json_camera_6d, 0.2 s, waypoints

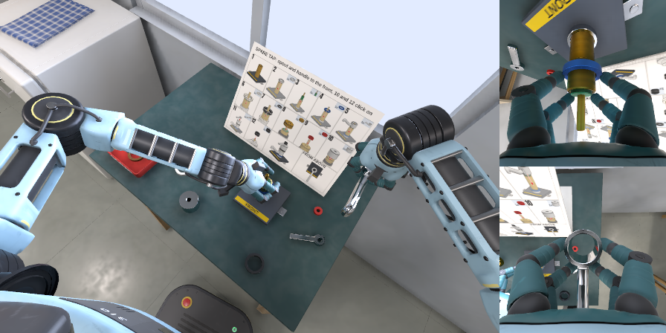R 273 9 591, 14 26 96, 79 56 -26, 40, tips 19 -27 130, 19 29 130, -19 14 129, -19 -14 129. L 52 42 734, 56 19 81, -37 -82 44, 48, tips 18 31 131, 19 -33 131, -19 -20 129, -19 20 129. Base. Camera 757, 5 -49 -87
{"right": {"position": [0.273, 0.009, 0.591], "rotation": [0.600, -0.790, 0.127, 0.788, 0.556, -0.264], "gripper": 0.040, "thumb": [0.019, -0.027, 0.130], "index": [0.019, 0.029, 0.130], "middle": [-0.019, 0.014, 0.129], "ring": [-0.019, -0.014, 0.129]}, "left": {"position": [0.052, 0.042, 0.734], "rotation": [-0.743, 0.548, 0.385, -0.372, -0.815, 0.444], "gripper": 0.048, "thumb": [0.018, 0.031, 0.131], "index": [0.019, -0.033, 0.131], "middle": [-0.019, -0.020, 0.129], "ring": [-0.019, 0.020, 0.129]}, "base": [0.000, 0.000, 0.000]}

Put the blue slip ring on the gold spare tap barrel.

{"right": {"position": [0.272, 0.009, 0.591], "rotation": [0.600, -0.790, 0.129, 0.788, 0.556, -0.265], "gripper": 0.025, "thumb": [0.019, -0.001, 0.120], "index": [0.019, -0.012, 0.108], "middle": [-0.019, -0.011, 0.116], "ring": [-0.019, 0.009, 0.118]}, "left": {"position": [0.049, 0.062, 0.769], "rotation": [-0.742, 0.548, 0.386, -0.371, -0.816, 0.444], "gripper": 0.034, "thumb": [0.018, 0.024, 0.130], "index": [0.019, -0.021, 0.129], "middle": [-0.019, -0.021, 0.129], "ring": [-0.019, 0.021, 0.129]}, "base": [0.000, 0.000, 0.000]}
